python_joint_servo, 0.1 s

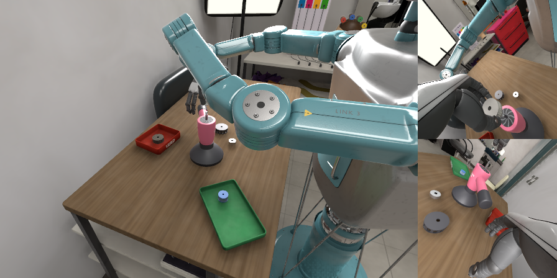R joints 93 53 -95 69 123 -57 -63, 583 -315 80, 1 -1 -100, 41 91 0, 76, tips 15 1 124, 24 92 125, 7 92 126. L joints 94 -4 -59 56 96 -89 -50, 510 -92 237, 0 0 -100, 32 95 0, 37, tips 15 -18 124, 21 -70 125, 4 -70 126. Torso joints 258. Base. Camera 425 541 541, 10 -80 -59, -99 -13 0
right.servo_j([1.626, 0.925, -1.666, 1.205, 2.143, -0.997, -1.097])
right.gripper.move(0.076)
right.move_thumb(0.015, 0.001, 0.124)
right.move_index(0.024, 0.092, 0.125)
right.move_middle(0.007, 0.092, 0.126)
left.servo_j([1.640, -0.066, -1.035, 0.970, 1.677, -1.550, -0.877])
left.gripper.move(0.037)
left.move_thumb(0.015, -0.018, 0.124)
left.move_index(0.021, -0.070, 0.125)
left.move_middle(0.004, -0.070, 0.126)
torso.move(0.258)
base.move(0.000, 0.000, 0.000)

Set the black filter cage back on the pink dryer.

right.servo_j([1.584, 1.035, -1.626, 1.344, 2.158, -1.113, -1.284])
right.move_thumb(0.015, 0.000, 0.124)
right.move_index(0.024, 0.091, 0.125)
left.servo_j([1.637, -0.062, -1.034, 0.976, 1.675, -1.548, -0.877])
left.gripper.move(0.023)
left.move_thumb(0.015, -0.033, 0.122)
left.move_index(0.021, -0.061, 0.124)
left.move_middle(0.004, -0.063, 0.124)
